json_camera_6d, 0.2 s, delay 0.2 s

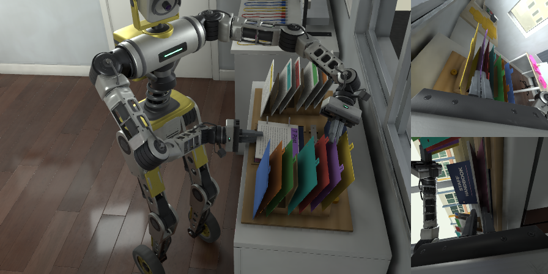R 192 -1 1567, 100 3 -3, -1 83 56, 13. L 375 11 1296, -33 89 -33, -91 -39 -15, 1. Base. Camera 1894, -5 -78 -62
{"right": {"position": [0.192, -0.001, 1.567], "rotation": [-0.040, 0.562, -0.826, -0.015, 0.826, 0.563], "gripper": 0.013}, "left": {"position": [0.375, 0.011, 1.296], "rotation": [0.260, -0.251, -0.932, -0.908, -0.391, -0.149], "gripper": 0.001}, "base": [0.000, 0.000, 0.000]}

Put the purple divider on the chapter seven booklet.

{"right": {"position": [0.162, 0.018, 1.536], "rotation": [-0.041, 0.561, -0.827, -0.015, 0.827, 0.562], "gripper": 0.030}, "left": {"position": [0.385, -0.059, 1.264], "rotation": [0.118, -0.298, -0.947, -0.962, -0.271, -0.034], "gripper": 0.000}, "base": [0.000, 0.000, 0.000]}
